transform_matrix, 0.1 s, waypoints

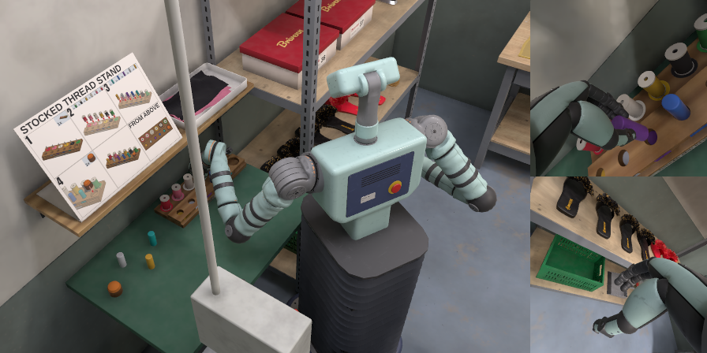R 223 -300 9, 0 0 -100, 100 1 0, 55, tips 13 5 105, 18 73 105, 3 73 106. L 479 385 112, 0 -1 -100, -85 -53 0, 17, tips 13 -24 104, 18 -52 105, 3 -55 106. Base. Camera -938 770 1544, 64 -30 -71, -44 -90 -2
right matrix: -0.006 1.000 0.001 0.223 1.000 0.006 0.000 -0.300 0.000 0.001 -1.000 0.009; gripper: 0.055; thumb: 0.013 0.005 0.105; index: 0.018 0.073 0.105; middle: 0.003 0.073 0.106
left matrix: 0.526 -0.850 -0.001 0.479 -0.850 -0.526 -0.005 0.385 0.004 0.003 -1.000 0.112; gripper: 0.017; thumb: 0.013 -0.024 0.104; index: 0.018 -0.052 0.105; middle: 0.003 -0.055 0.106
base: 0.000 0.000 0.000

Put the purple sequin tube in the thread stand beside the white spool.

right matrix: -0.006 1.000 0.001 0.223 1.000 0.006 0.001 -0.300 0.001 0.001 -1.000 0.009; gripper: 0.056; index: 0.018 0.074 0.105; middle: 0.003 0.074 0.106
left matrix: 0.526 -0.850 0.000 0.479 -0.850 -0.526 -0.005 0.384 0.004 0.003 -1.000 0.111; gripper: 0.003; thumb: 0.014 -0.034 0.102; index: 0.018 -0.045 0.103; middle: 0.004 -0.050 0.104
